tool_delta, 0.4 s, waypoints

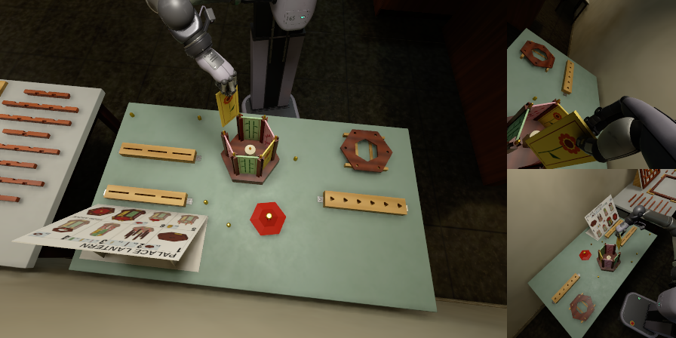R -64 493 413, 4 100 -2, 78 -5 -62, 0, tips 12 31 104, 20 44 105, 5 43 105, -8 36 47. Base. Camera 865, 1 93 36, 100 -1 0

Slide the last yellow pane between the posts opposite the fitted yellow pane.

R501500505499501488500t500509497i499497499m500495497r500500500
